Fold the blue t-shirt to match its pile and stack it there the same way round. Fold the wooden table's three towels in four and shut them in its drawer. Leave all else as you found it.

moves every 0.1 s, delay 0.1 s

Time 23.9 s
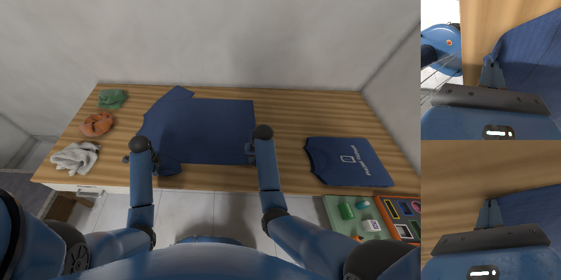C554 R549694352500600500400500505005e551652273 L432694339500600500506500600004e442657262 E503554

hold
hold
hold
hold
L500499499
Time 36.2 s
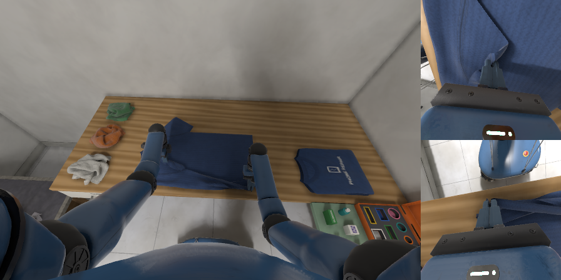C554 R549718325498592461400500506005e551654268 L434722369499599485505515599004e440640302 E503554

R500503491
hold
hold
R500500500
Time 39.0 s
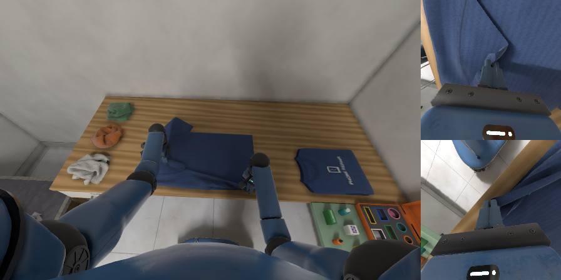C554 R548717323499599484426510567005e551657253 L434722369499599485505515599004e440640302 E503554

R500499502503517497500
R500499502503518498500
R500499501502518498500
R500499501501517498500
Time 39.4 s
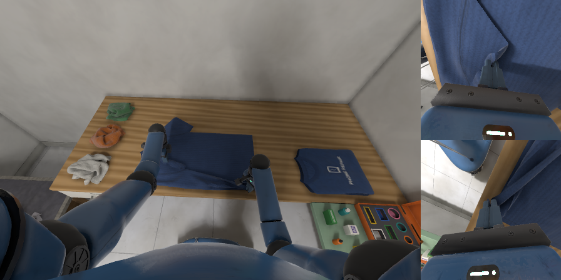C554 R547716324499599489447509584005e551658251 L434722369499599485505515599004e440640302 E503554

R499499501501517498500
R499500502501518498500
R500500502500518498500
R500499503500518498500
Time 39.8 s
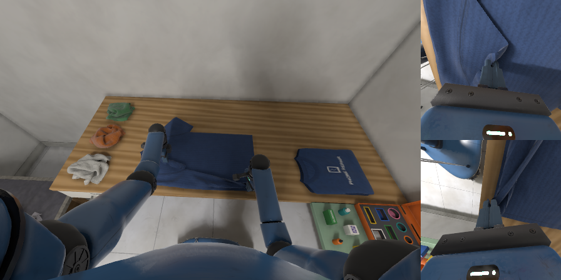C554 R547716325499600491472509596005e551658250 L434722369499599485505515599004e440640302 E503554

R500500504500518498500
R500500504500517498500
R500499505500517498500
R500499506500518498500
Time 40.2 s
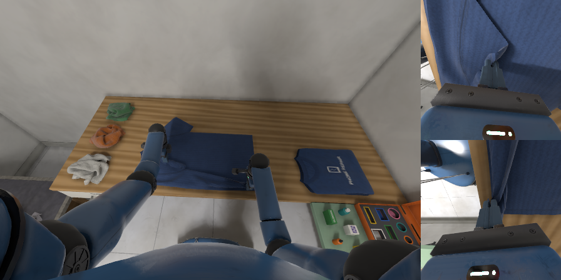C554 R547716326499600491499509600005e551657252 L434722369499599485505515599004e440640302 E503554

R500500507499518499500
R500500507499518499500
R500499507500518498500
R500500508500518498500
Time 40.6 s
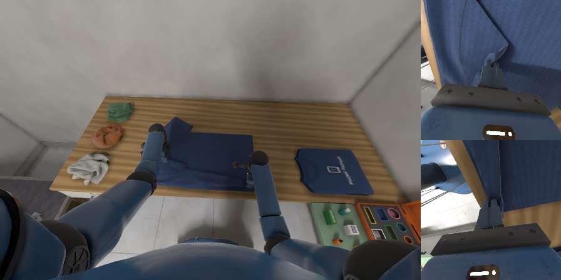C554 R547716329499599490526510596005e551657256 L434722369499599485505515599004e440640302 E503554

R500501508500518498500
R500501510500518498500
R500503512500518498500
R500506513500517498500
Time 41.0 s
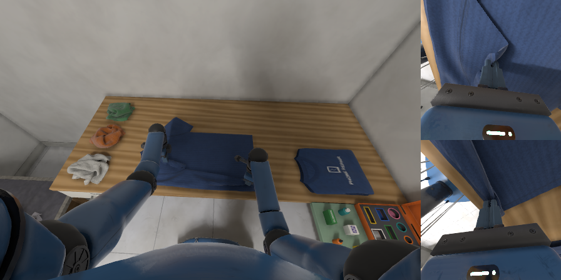C554 R547716333499599490552509585004e551656259 L434722369499599485505515599004e440640302 E503554

R500507514500516498500
R500508513500515498500
R500506511501512499500
R500505508501509499500
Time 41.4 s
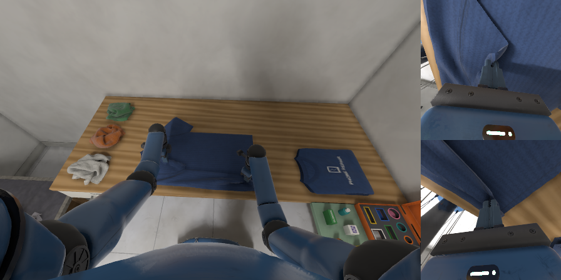C554 R547720340499599490573507568004e551655266 L434722369499599485505515599004e440640301 E503554

hold
R500500501500501500500
hold
hold
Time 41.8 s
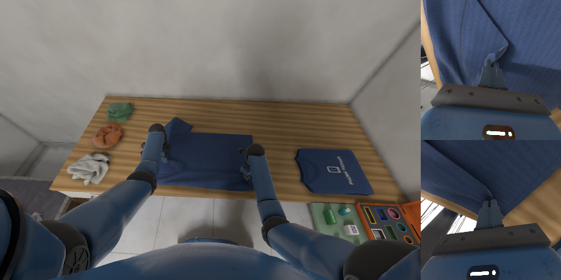C554 R547721342499600490577507563004e551654268 L434722369499599485505515599004e440640302 E503554

R500503500 L500502496
R500507500 L500505493
R500508501 L500506491
R501507502500500500524 L500504494501500500524
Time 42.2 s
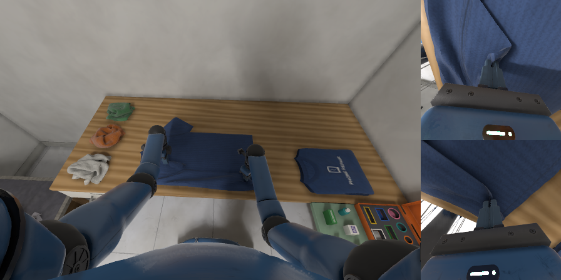C554 R547723342499600490577507563004e551654268 L434723367499599485505515599004e440641300 E503554

R506503505 L500502504504500500500
R510500507 L500500514507500500500
R508499505 L500499512506500500500
R503500501501500500508 L501499504502500500506
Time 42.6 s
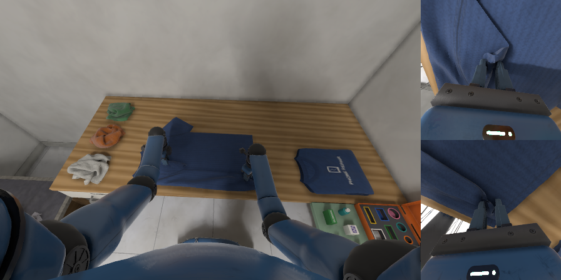C554 R549724344499600490577507563028e551653270 L434724370499600492505508600028e440643298 E503554

hold
R501499500500500500503 L500499501501500500504
R508499506502500500500 L500499511502500500500
R515499512505500499504 L501499522504500500504
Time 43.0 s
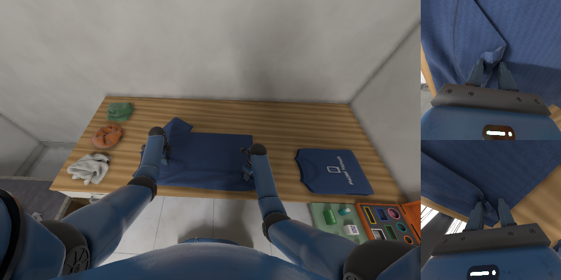C554 R550724345499600491577506564033e551653270 L434724371499600493505507600034e440643298 E503554

R519499514506500499500 L501498525505500500500
R520498514506500500500 L501498522505500499500
R518496512505499500500 L501496517505500499500
R516494509504498500500 L500494512506500500500
